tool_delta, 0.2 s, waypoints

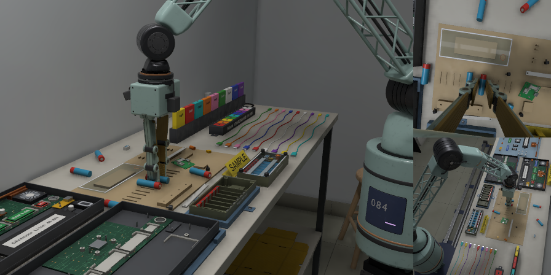R -122 443 1200, 0 100 0, 39 0 92, 25. Base. Camera 1299, 1 28 96, 100 -2 0

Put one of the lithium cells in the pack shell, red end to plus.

R500500500500500501484 B500500500
